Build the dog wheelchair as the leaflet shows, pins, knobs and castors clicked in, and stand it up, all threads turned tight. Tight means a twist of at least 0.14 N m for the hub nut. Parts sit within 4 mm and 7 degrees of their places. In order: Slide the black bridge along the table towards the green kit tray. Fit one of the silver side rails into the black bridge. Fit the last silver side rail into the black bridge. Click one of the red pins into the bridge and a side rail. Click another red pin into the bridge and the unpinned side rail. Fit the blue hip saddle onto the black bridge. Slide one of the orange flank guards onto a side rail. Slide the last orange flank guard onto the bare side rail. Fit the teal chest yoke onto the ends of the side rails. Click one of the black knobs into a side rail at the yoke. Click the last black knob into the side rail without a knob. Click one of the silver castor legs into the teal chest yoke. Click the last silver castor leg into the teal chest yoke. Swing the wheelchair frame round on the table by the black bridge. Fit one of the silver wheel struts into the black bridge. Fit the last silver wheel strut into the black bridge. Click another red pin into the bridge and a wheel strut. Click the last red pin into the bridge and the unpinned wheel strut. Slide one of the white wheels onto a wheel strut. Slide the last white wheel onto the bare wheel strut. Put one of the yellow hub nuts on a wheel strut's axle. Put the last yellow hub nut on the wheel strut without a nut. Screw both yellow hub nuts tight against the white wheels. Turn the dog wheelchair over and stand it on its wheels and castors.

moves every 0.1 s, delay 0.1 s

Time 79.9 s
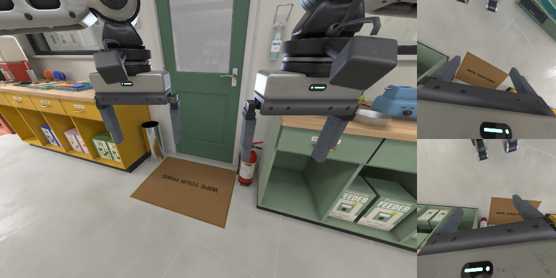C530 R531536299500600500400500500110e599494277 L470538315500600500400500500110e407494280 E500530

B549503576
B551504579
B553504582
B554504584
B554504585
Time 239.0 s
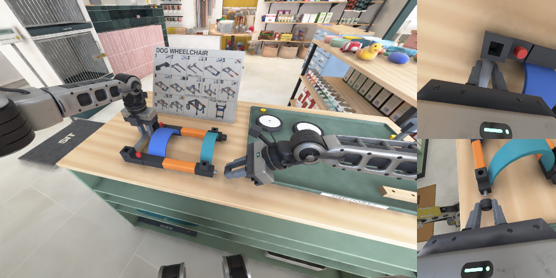C543 R515593315428568516522501597025e619545277 L438600362500600501598500479023e414533294 E493543

hold
hold
hold
R495502502500499500500
R490503504500499501500
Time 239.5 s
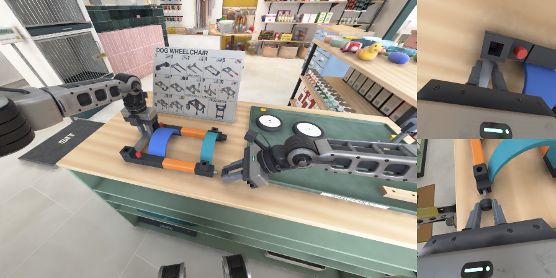C543 R513597315428567516522500598025e618545279 L438600362500600501598500479023e414533294 E493543

R488502504
R489501503
R493500502
hold
hold
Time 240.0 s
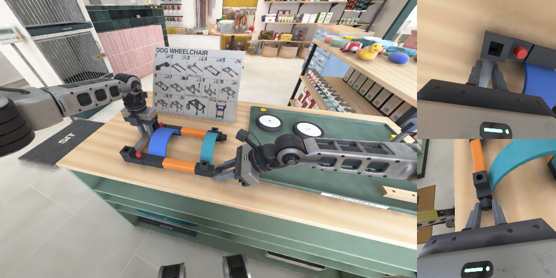C543 R508598317427567515521501598025e614548283 L438600362500600501598500479023e414533294 E493543

hold
R497500501
R493500501
R491500502
R489500502
R488500503
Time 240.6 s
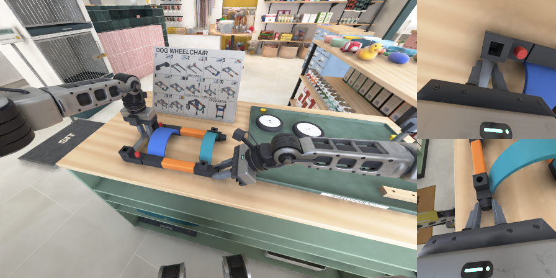C543 R506598317428567515521501598025e613549285 L437600362500600501598500478023e414533294 E493543

R486499504
R486499505
R486499505
R488499505
R491499505
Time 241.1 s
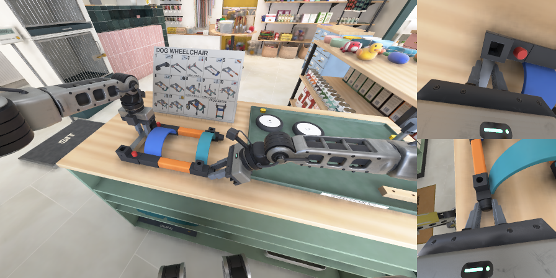C543 R502598317429569514521501598025e610550288 L434600363498600501598502478024e414533294 E493543

R496499504
R501499503
R506499501
R509499500
R511499499
